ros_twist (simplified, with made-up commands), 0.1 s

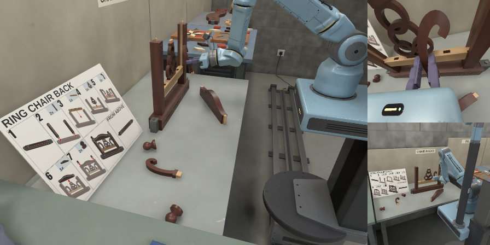R 648 -25 206, 97 10 -20, 9 -99 -6, 13. Base. Camera 386 1045 573, 22 -82 -53, -96 -27 1

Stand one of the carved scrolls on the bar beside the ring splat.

twist: {linear: {x: 0.139, y: -0.101, z: 0.065}, angular: {x: -0.09, y: -0.89, z: -0.23}}
gripper: {position: 0.000}
cmd_vel: {linear: {x: 0.000, y: 0.000}, angular: {z: 0.00}}
